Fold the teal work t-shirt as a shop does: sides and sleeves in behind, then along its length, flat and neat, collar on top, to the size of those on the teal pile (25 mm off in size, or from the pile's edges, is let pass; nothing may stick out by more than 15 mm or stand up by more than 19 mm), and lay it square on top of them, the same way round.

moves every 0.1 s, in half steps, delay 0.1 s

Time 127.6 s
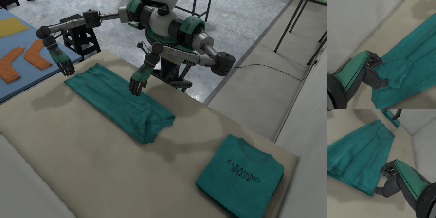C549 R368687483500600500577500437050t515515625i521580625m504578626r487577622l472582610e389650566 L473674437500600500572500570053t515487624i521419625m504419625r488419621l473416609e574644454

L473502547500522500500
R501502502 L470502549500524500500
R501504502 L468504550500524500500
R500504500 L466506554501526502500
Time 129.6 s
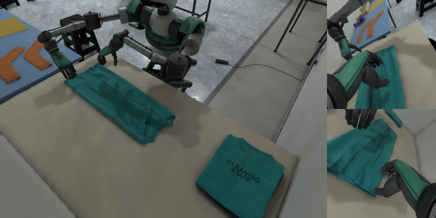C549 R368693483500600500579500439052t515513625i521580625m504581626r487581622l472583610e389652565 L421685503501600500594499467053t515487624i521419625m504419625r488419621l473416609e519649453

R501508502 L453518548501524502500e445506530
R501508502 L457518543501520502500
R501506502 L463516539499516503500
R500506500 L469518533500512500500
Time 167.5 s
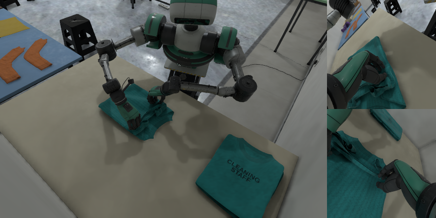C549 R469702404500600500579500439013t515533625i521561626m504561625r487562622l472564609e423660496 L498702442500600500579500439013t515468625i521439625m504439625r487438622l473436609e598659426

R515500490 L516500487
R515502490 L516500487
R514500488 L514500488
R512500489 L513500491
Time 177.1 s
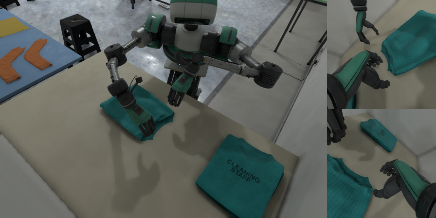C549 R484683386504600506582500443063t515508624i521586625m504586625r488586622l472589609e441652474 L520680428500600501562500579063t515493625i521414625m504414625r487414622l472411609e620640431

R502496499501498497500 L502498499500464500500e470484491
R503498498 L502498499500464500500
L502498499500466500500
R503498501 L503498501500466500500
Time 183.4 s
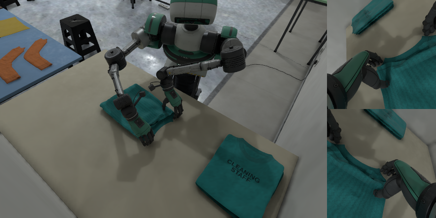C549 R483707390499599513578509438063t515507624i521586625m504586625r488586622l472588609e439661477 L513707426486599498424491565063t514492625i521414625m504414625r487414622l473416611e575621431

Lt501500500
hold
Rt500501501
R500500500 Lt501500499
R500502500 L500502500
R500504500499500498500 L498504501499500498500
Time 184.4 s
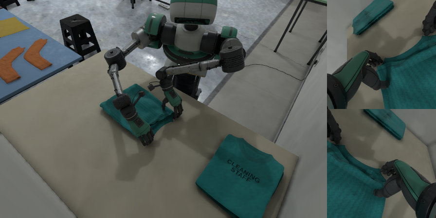C549 R483707390501599512578507437063t515508625i521585625m504585625r488586622l472587609e438661477 L513707426488599497424493565063t515492624i521414625m504414625r487414622l473416611e573622431

R500508500i500494500r500496500l500497500
Rt501508499m500497500r500496500l500497500 L498506501499500498500
Ri500497500m500496501r500495500l500495500
Rt500504500m500496500r500495500l500495500 L499506498
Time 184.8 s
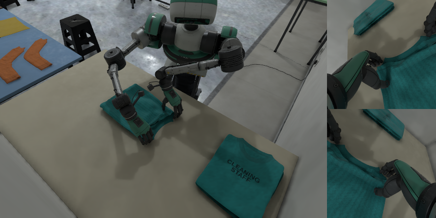C549 R482707391502599511578505437053t515513624i521579625m504582625r488580622l472581609e438662478 L513707427489599496424495565063t515492624i521414625m504414625r487414622l473416611e572622431

R502508499t500503500m500497500r500495500l500496500
Ri500499500m500498500l500497500
R500508500t500503500r500499500l500499500 Lt500498500i500501500r500504500l499498499
R498508501t500501500i500502500m500502500r500504500l500503501 L498506501t501493500i500504500m500502500r500505500l499502499
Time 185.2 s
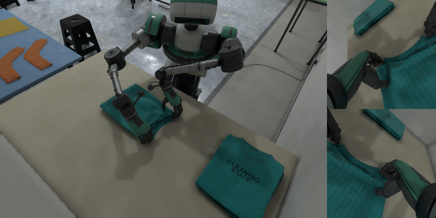C549 R482707391502599511578506437050t515513624i521577625m504578625r488573622l472575609e438662478 L513707426489599496424494565062t515492624i521414625m504414625r487414622l473416611e572622431

Rt500499500i500504500m500504500r500508500l500507500 L497504502t501485499i500508500m500504500
R497508502i500505500m500504500r500508500l501506500 Lt502475497i500513499m500507499r500503499
Rt500501500i500501500m500501500r500504500l500504500 L498506501t502476496i500512499m500508499r500504499l500502499
R497508502l500502500 L498506501t499504500i500498500m500502500r500500499l500499499
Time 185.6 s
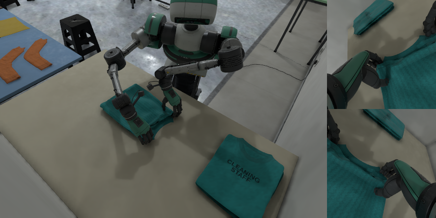C549 R482707391502599511578505437052t515513624i521580625m504581625r488580622l472581609e437662478 L512707427489599496424494565047t516482624i521422625m504418625r487419622l472418610e572622431

R495508503t500502500r500496500l500497500 Lt498513502i500495501m500501501r500501500l500500499
R495510503t500508500i500496500m500498500r500494500l500495500 L498504501t498517502
R495510503t501516498i500492499m500496499l500495500 L497506502t498512502i500501500m500503501r500503501l500502500
R495508503t502525495i500487498m500493498 L495508503
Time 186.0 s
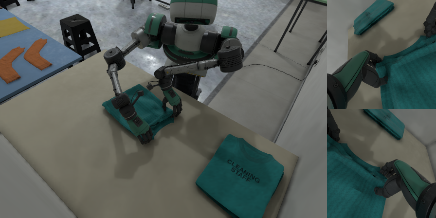C549 R482707391502599511578505437049t515516624i521579625m504580625r488578622l472580609e437662479 L512707427489599495424495565044t516481624i521422626m504421625r487421621l472419609e571622431

R497508502t502529492i500486497m500491498r500497500l500497500 L495506503t499500501i500503500m500504500r500503500l500504500
R498510501t501520495i500490498m500492499r500495500l500495500 Lt501491499i500504499m500502499r500505500l500506500
R498508501t500509498m500494500r500494500l500494500 L497506502t501479496i500510498m500504498r500505500l500506500
R498506501t499500502i500498501r500494500l500494500 L497506502t503469492i500515497m500507498r500505500
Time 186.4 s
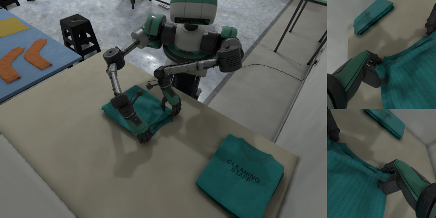C549 R481707392502599511578505437018t517537620i521567623m504573624r488574622l472576609e436662479 L511707428489599495424495565044t515483625i521424625m504425626r487424622l472422609e571622431

R497508502t499497502r500495500l500495500 L498506501t503470490i500515497m500508498r500504500l500504500
R497508502t499495503i500499501m500498501r500496500 L498506501t502481494m500508499r500505500l500505500
R495508503t499494502r500497500l500497500 L498504501t500493498i500506499m500506499r500506500l500506500
Rt499494502r500497500 L497504502t499499501i500504500m500504500r500506500l500505500
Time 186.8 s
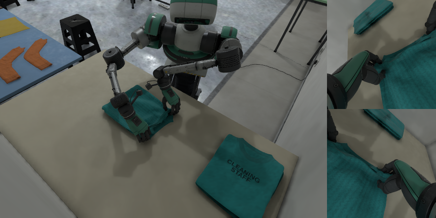C549 R481707392503599511578505437015t516538621i521567625m504570624r488567622l472568609e436662480 L511707428489599495424495565008t517458619i521437623m504432623r487431622l472429609e570622432

R493510504t499497502i500498500m500497500l500497500 L497506502t499500501m500504500r500505500l500504500
L497506502t499502501i500503500r500504500l500504500
R493510504t500502500i500496499m500496499r500499500 L495506503t499501501
R493510504t500507498i500492498m500494498r500498500l500499500 Lt499501501m500503500r500503499l500502500
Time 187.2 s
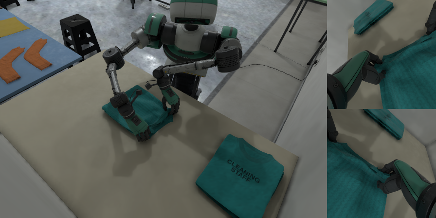C549 R480707393503599511578505437016t516537622i521566625m504569625r488564622l472565609e435662480 L510707429490599495424495565009t517459620i521437624m504434624r487436622l472435609e569622432

Rt501512496i499489498m500493498l500499500 L496506505t500495499i500506498m500504499
R495510503t501513495i499490497m500493498 Lt500492497i499508498m500505499l500501500
R495508503t502519492i499486496m500492498r500499500l500498500 L497508502t501484494i499512496m500508498
Rt502520491i500485495m500492498r500498500 L497506502t501482493i499513496
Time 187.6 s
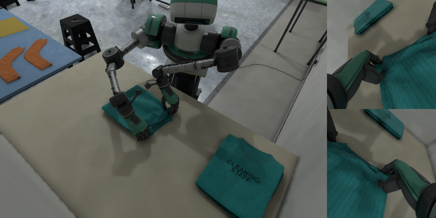C549 R479707393503599511578505437010t516540621i521564625m504565625r488562622l472564609e435663481 L510707429490599495424495565007t517459620i521438624m504435624r487438621l472437609e568623432

R497510502t502520491m501492497 Lt501482492i500514495m501508498r500502500l500501500
Rt502520491i499484495m501492497r500498500l501498500 L498508501t501482492i500515495m501508498r500503500l500502500
Rm501491497r500498500 Lr500504500l500503500
Rt502520490i499483494l500498500 L498506501i499516495
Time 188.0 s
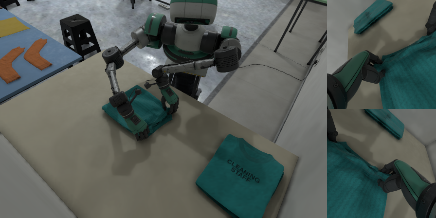C549 R479707394503599511578504437007t516542621i522563625m504564625r488560622l472563609e434663481 L509707429490599495424495565004t517457620i521438624m504437624r487439622l472438609e568623432

Rt502521490m500491497r500498500 Lt501481491m500508497
Rl500499500 Li499517494m500509497r501503500l501501500
Ri499483494 Ll501501500
Rm500491497r500498499l500499500 Lt501480491
Ri499482494 Lt501480490i498517494l500501500
Lr500502499l500501500
Lt501480490i498518494m501509497r500503499
Rt502522490m501491497l500499500 Ll500501500
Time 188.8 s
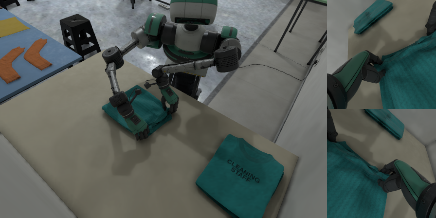C549 R479707394503599511578504437006t516542621i522563625m504563625r488558622l472559609e434663481 L509707429490599495424496565003t518457621i521439625m504439625r487443622l473442609e568623432

Lt501479490i499518493
Rm500490496r500498500 Li499519493m500509497l500501500
Rt502522489i498481493m500490496 Lr500502500l500501500
Rl500499500 Lt501478489m500510496
Lr500503499l500501500
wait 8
R496508501 L498506501
R496506501 L499502503
R497502499 L501498502
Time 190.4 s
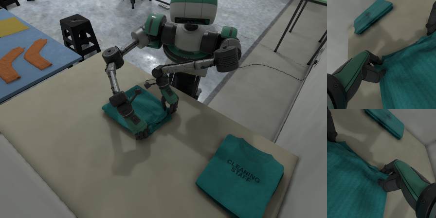C549 R479707394503599511578505437005t516543622i521563626m504562625r487557622l472558609e434663481 L509707430490599495424496565002t518457621i522439626m504440625r487445622l473444609e568623432

R498498501500500500500 L500496500
R498494501t502523489 L498492501
R497490502 L498488501499500498500
R498486501499500498500r500498500 L499484503
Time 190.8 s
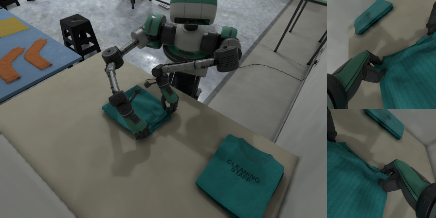C549 R479706394503599511578505437005t516543622i521563625m504562625r487557622l472558609e434662482 L509706430490599495424495565002t518457621i522439626m504440625r487446621l473444609e568622432

R498484501i499481493m500490496 L499482503i498519492
R498482501 L498482501t501477489
R499480503 L498482501
R499480503499500498500m501490496 L498482501499500498500
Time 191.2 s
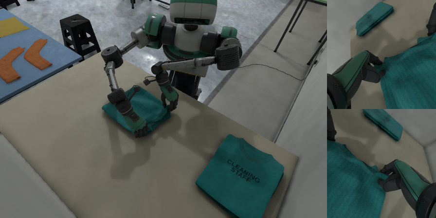C549 R478702394504599510578504437005t517543622i522563626m503561625r487556622l472558609e433661482 L509702430490599495424496565002t517457621i519439626m504440625r487446621l473444609e569620433

R498480501i498481493r500499499 L499480503m501510496r500501500l500501500
R498480501l500499500 L498480504499500498500i501520493
R499480503499500498500 L497480502499500498500
R498482504t503524488i500480493 L497482502499500498500i500520492
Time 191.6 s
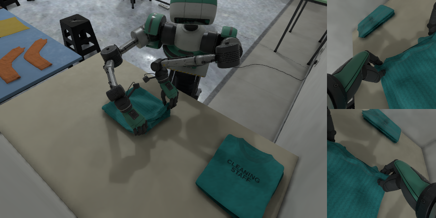C549 R478698394505599510578503437004t516542622i520563626m504561625r487556622l472557609e433660482 L509698430492599494424498565002t517457622i521439626m505440626r487447621l472445609e569619433

R497482502499500498500 L498482504499500498500t501476488i498520492m500511496r500501500l500501500
R497482502r500499500 L498484504
R497484502499500498500 L497486502499500498500
R498488501m501490496r500498500 L497488502i500521492m500511495r500501500
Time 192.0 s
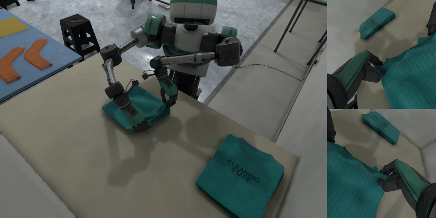C549 R477694395506599509578501437004t517542622i522562626m504561625r487556622l472557609e432659483 L508694431493599493424499565002t517457622i520439626m504441626r487447622l472446609e569617434

R498490501 L498490501
L498494501
Rm500490496 Lt501475487l500501500
L501498502r500501500
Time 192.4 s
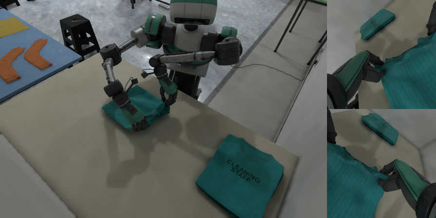C549 R477692395506599509578501437004t517542622i522562626m505561625r487555622l472557609e432658483 L507692431493599493424499565002t518457622i524440626m503441626r487448622l472446609e568616435

Rl500499500 Lm501511495
Rt502525488
hold
Ri498480492
hold
Rt502526487m500489495
L500500500
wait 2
R498494504499500498500 L498496504
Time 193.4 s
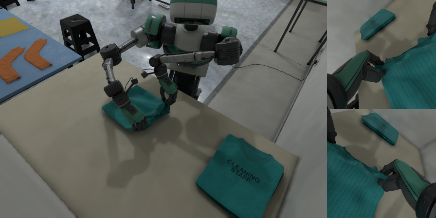C549 R477693395506599509578501438004t517542622i522562626m503560626r487555622l472556609e432658483 L507692431493599493424499565002t519457622i524440626m504441626r487449622l472447609e568616435

R496490505 L496490505499500498500
R493486507499500498500 L493486507e491490508
R493482507 L491484508496500498500e488488511
R489478509498500497500 L489482509e486488512
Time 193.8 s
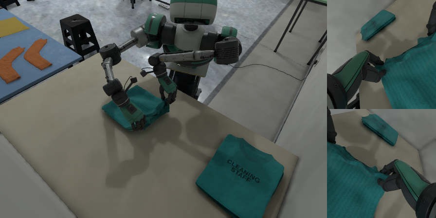C549 R476691396507599508578500438004t517542622i522562626m503560626r487555622l472556609e431658484 L507690432494600492424500565002t519457622i524440626m504441626r487449622l472447609e567615436

R488476511 L488478511498502497500e488490511
R486476512498500497500 L486476512498502497500e487482516
R486474512498498497500 L486474512498500497500e484490513
R484470513496498498500 L484470513496500498500e487508502
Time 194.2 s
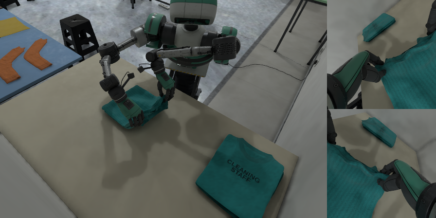C549 R474686398509599507578497438004t517542622i522562626m503560626r487555622l472556609e429657486 L504686434496599490425503566002t519457622i524440626m504441626r487449622l472447609e564612438

R484470513498500497500 L484472516496500498500e487522494
R483468514497500495500 L484470516498500497500e484518498
R483468514 L483470514498502497500e481504508
R483468514498500497500 L483470514495502496500
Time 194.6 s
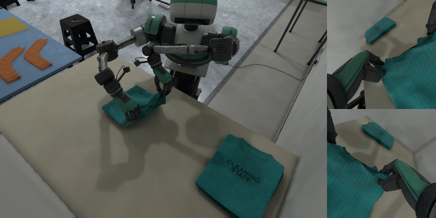C549 R470680400512599504579493438004t517542622i522562626m503560626r487555622l472556609e426656489 L501680437498599488425506565002t519457622i524440626m504441626r487449622l472447609e561615439

R486468514497500495500 L484470516
R486470514e488488515 L484472516498500497500e480480521
R484472513498498497500e490486514 L484474513498500497500e482476527
R486474512498498497500 L486474512496500498500e485474527
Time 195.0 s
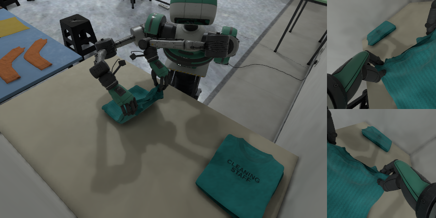C549 R467673403514599502578490439004t517542622i522562626m503560626r487555622l472556609e424654493 L497673440501599486425510566002t519457622i524440626m504441626r487449622l472447609e556612442

R488476511498500497500 L488476511496500498500e487480523
R489478509498500497500 L491480511e487484521
R491484508 L491484508499502498500e491486518
R493486507499500498500 L493486507499502498500e491488516
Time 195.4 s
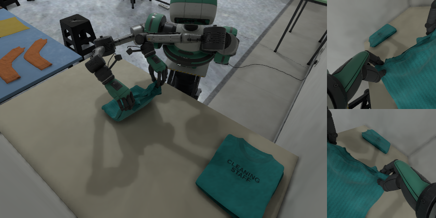C549 R464668406517599500579487440004t517542622i522562626m503560626r487555622l472556609e422652495 L494668442502599483426513566002t519457622i524440626m504441626r487449622l472447609e553608448

R494488506 L494488506499500498500e493492512
Le496494508
R500498500
hold
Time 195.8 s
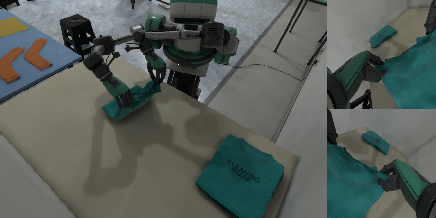C549 R463666407517598500579486440004t517542622i522562626m503560626r487555622l472556609e422652496 L493666443504598483426514566002t519457622i524440626m504441626r487449622l472447609e552606450

hold
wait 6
L500498500
hold
hold
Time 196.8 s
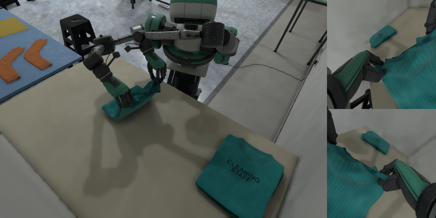C549 R463666407517598500579486440004t517543622i522562626m503560626r487554622l472556609e422652496 L493666443503598483426514566002t519457622i524440626m504441626r487449622l472447609e552606450

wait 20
R500494500 L500496500
R498490501 L500490500
R498486501 L500486500
R498484501500502500500 L500484500500502500500
R498482501 L502484499e506486508
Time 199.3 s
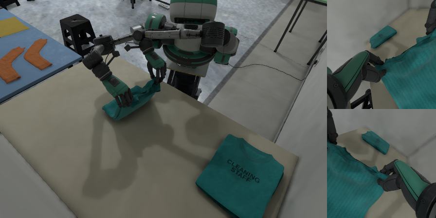C549 R462665407517598500579486440004t517543622i522562626m503560626r487554622l472556609e422651495 L493665443503598483426514566002t519457622i524440626m504441626r487449622l472447609e552605451

R498480501500502500500 L502482499e505484511
R498480501499502498500 L502480499500502500500e506486508
R498478501 L502478499e507486507
R497476502500504500500 L501476497498504501500
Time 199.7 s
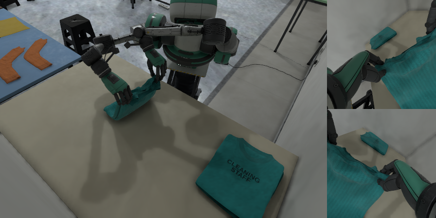C549 R462661407518598500578486439004t517543622i522562626m503560626r487554622l472556609e422650495 L493661442503598483427514567002t519457622i524440626m504441626r487449622l472447609e553603452

R498476501 L502476496497504499500
R497474499498504501500 L504474495499504498500e507486507
R497474499498504501500 L502472496e509484511
R496472501499506498500 L502472496500504500500e511484509
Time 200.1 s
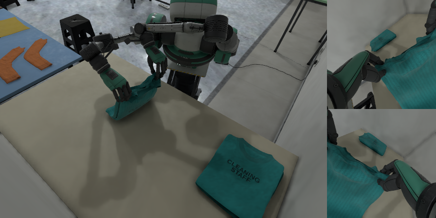C549 R461656407518598499576485437004t517543622i522562626m503560626r487554622l472556609e422648495 L493656442503598482429515569002t519457622i524440626m504441626r487449622l472447609e555600454

R497472499499506498500 L503472493499506498500e512486507
R497470499499506498500 L504470492499506498500e512486507
R500470500500506500500 L504470492500506500500e513486506
R499468498500506500500 L504470492498506501500
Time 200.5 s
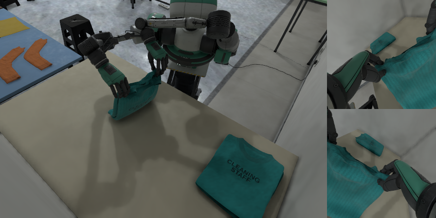C549 R461650406519598497573484434004t517543622i522562626m503560626r487554622l472556609e422645494 L494650440503598482432516571001t519457622i524440626m504441626r487449622l472447609e557596455

R499468498499506498500 L503470491497506499500
R499470498496508498500 L507470488498508497500
R501468497496508498500 L508468487498508497500
R501468497498510497500 L510468486496508498500
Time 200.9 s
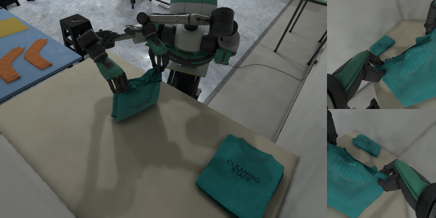C549 R460643406519598495570483430004t517543622i522562626m503560626r487554622l472556609e423643494 L495643438503598481436517575001t519457622i524440626m504441626r487449622l472447609e560594456

R499468496498510497500 L511470483496510498500
R499468496496512498500 L514470481496512498500
R502470496495512496500 L514470481495512496500e525484505
R502470496495512496500 L513470479493512497500
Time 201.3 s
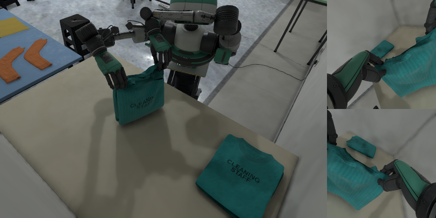C549 R460637405521597492564480425004t516543622i522562626m503560626r487554622l472556609e423641494 L497637434503597478442520579001t519457622i524440626m504441626r487449622l472447609e565592456

R501470497493512497500 L513470479493512497500
R502472496493512497500 L514472478495512496500
R504474495495512496500 L514476478495512496500
R503476493495512496500 L513476477494512499500
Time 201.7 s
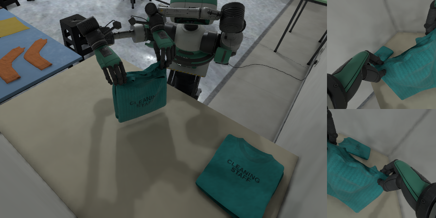C549 R461631404522596486556475421004t516543622i522562626m503560626r487554622l472556609e422639495 L500631429504596474450525583001t519457622i524440626m504441626r487449622l472447609e570589456

R502476496495512496500 L514476478494512499500
R502478496496512498500 L513478479495512496500
R504478495494512499500 L512478478493510497500
R504480495493512497500 L512480478494510499500
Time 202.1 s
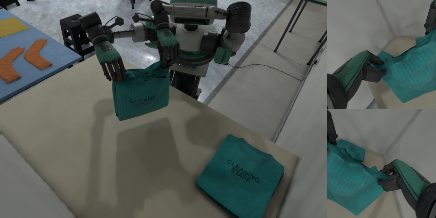C549 R461626402523595481548471417004t516543622i522562626m503560626r487554622l472556609e422638495 L503626424503595470458529586001t519457622i524440626m504441626r487449622l472447609e576588455

R504480495495512496500 L512480478496512498500
R504482495496510498500 L512482478496512498500
R507482496494510499500e499488503 L513484479494510499500
R507484496494510499500e497488509 L513484479494510499500
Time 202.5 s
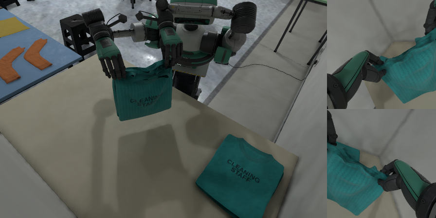C549 R462622401523594475541468415004t515543622i522562626m503560626r487554622l472556609e422637495 L505622419502594466466532588001t519457622i524440626m504441626r487449622l472447609e581588454

R505484497496512498500e498492504 L513484479494510499500e524496500
R504486495496510498500e499496503 L511486481494510499500
R506486494496508498500e502496499 L509486482494510499500
R504490495496510498500 L509490482496508498500
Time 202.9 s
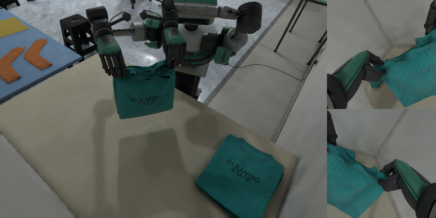C549 R463618399522593470534464413004t515543622i522562626m503561626r487555622l472556609e422634496 L508618414500593463473536589001t520457622i524440627m504441626r487449622l472447609e586588454

R505488497494508499500 L508488483497508499500
R503492498496508501500 L509492484497508499500
R505492497497508499500 L507492486496508501500
R505492497497506499500 L508492487496506501500
